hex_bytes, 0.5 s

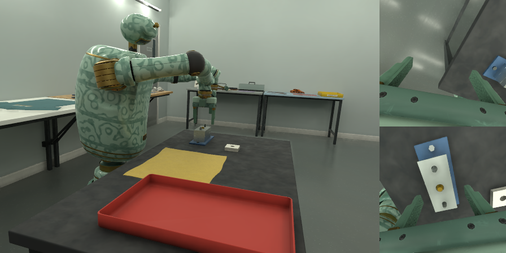R 81 246 1352, 1 100 -1, 95 -2 -32, 80. L 135 224 1609, 0 100 0, -10 0 -99, 110. Base. Camera 347, 1 20 98, 100 -4 0

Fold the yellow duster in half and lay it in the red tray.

78E97F7717EE7F8C214613FB6ED9F67ED7E881C19A800800800
